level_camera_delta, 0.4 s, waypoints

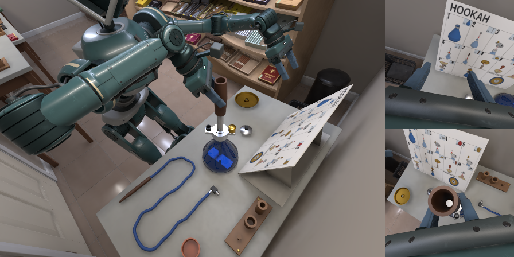R 41 362 404, 57 82 -6, -11 0 -99, 39. L 330 449 620, 49 76 -42, -65 0 -76, 76. Base. Camera 722, -9 77 63, 99 11 0

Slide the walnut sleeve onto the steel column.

R500552500500500500490 L500500500 B500500500
